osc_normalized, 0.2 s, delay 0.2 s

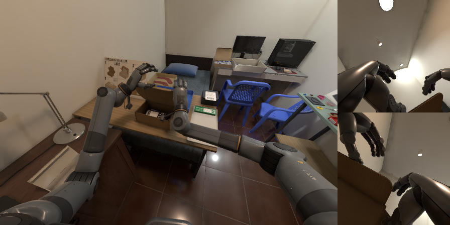R 686 10 234, 97 4 -25, 25 1 97, 66, tips 16 6 124, 27 88 125, 6 88 124, -16 88 121. L 675 136 301, 63 -75 -22, -14 18 -97, 63, tips 18 -8 124, 27 -88 125, 6 -88 124, -16 -88 121. Base. Head 5 42. Camera 132 8 556, 74 7 -67, 9 -100 0

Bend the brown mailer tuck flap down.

[0.000, 0.001, 0.002, 0.000, 0.000, 0.000, -0.37, 0.000, 0.000, 0.000, 0.000, 0.000, 0.000, 0.000, 0.000, 0.000, 0.000, 0.000, 0.000, 0.034, -0.008, -0.135, -0.006, -0.005, 0.000, -0.42, -0.006, 0.008, -0.005, 0.000, 0.000, 0.000, 0.000, 0.000, 0.000, 0.000, 0.000, 0.000, 0.000, 0.000, 0.000, 0.000, 0.000]
